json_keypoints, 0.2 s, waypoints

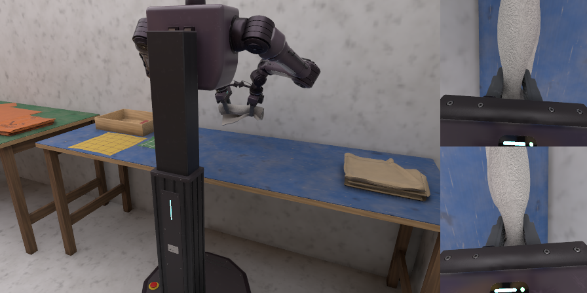R 552 -65 191, 30 21 -93, 95 0 31, 26. L 552 70 191, 30 -21 -93, -95 0 -31, 27. Base. Camera -960 -540 576, 86 38 -35, 40 -92 0
{"right": {"points": [515.3, -90.2, 302.4, 529.9, -64.9, 183.8, 573.4, -64.9, 197.9]}, "left": {"points": [516.0, 94.8, 302.6, 529.6, 70.0, 183.6, 574.5, 69.8, 198.2]}, "base": [0.0, 0.0, 0.000]}

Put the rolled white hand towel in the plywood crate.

{"right": {"points": [557.1, -90.1, 303.3, 572.7, -64.8, 184.9, 615.2, -64.8, 199.0]}, "left": {"points": [555.9, 95.0, 303.4, 571.5, 70.1, 184.7, 615.8, 70.2, 199.7]}, "base": [-0.6, 0.0, 0.000]}
